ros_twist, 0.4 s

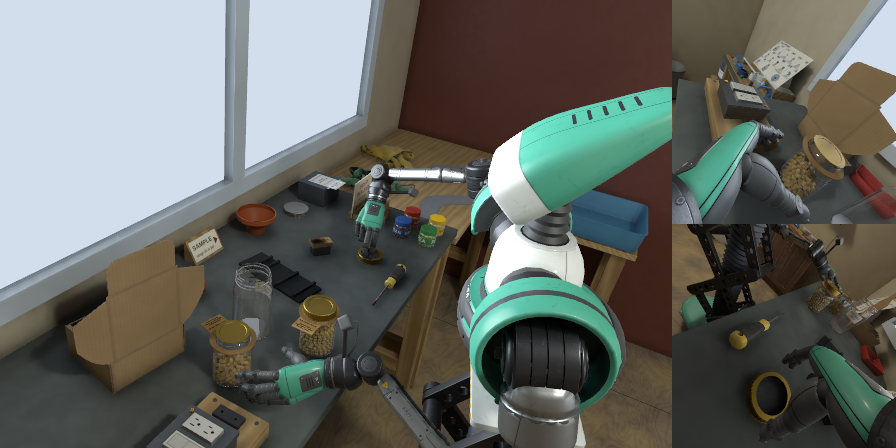R 348 -543 42, 0 0 -100, 4 100 0, 94, tips 16 -8 124, 24 101 126, 7 101 125, -10 40 66, -21 39 60. L 468 71 89, 80 -46 -38, -50 -87 1, 96, tips 15 12 123, 21 -106 124, 4 -106 125, -13 -107 122, -28 -104 102. Base. Camera 232 819 862, 15 -86 -49, -97 -23 11

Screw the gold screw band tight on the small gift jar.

right_twist: {linear: {x: -0.002, y: -0.001, z: -0.049}, angular: {x: -0.01, y: 0.01, z: 0.06}}
right_gripper: {position: 0.094}
right_thumb: {thumb_x: 0.000, thumb_y: 0.000, thumb_z: 0.000}
right_index: {index_x: 0.000, index_y: 0.000, index_z: 0.000}
right_middle: {middle_x: 0.000, middle_y: 0.000, middle_z: 0.000}
right_ring: {ring_x: 0.000, ring_y: 0.000, ring_z: 0.000}
right_little: {little_x: 0.000, little_y: 0.000, little_z: 0.000}
left_twist: {linear: {x: 0.000, y: 0.000, z: 0.000}, angular: {x: 0.00, y: 0.00, z: 0.00}}
left_gripper: {position: 0.096}
left_thumb: {thumb_x: 0.000, thumb_y: 0.000, thumb_z: 0.000}
left_index: {index_x: 0.000, index_y: 0.000, index_z: 0.000}
left_middle: {middle_x: 0.000, middle_y: 0.000, middle_z: 0.000}
left_ring: {ring_x: 0.000, ring_y: 0.000, ring_z: 0.000}
left_little: {little_x: 0.000, little_y: 0.000, little_z: 0.000}
cmd_vel: {linear: {x: 0.000, y: 0.000}, angular: {z: 0.000}}
